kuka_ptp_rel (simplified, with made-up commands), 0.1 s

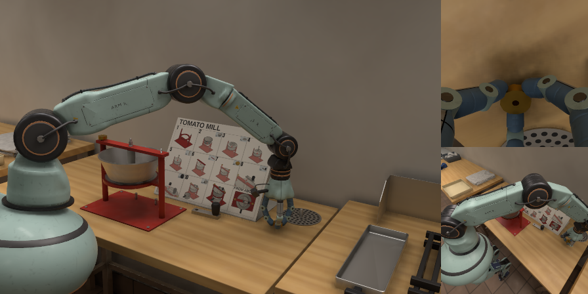R joints 40 59 62 7 52 -74, 471 -420 24, 0 0 -100, 87 50 0, 20, tips 0 -16 145, 15 8 146, -19 12 146. Torso joints 259. Base. Camera -696 -895 616, 83 49 -27, 51 -86 3

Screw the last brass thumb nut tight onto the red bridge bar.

PTP_REL {A1 0.09, A2 -1.06, A3 0.29, A4 -0.06, A5 0.79, A6 0.02}
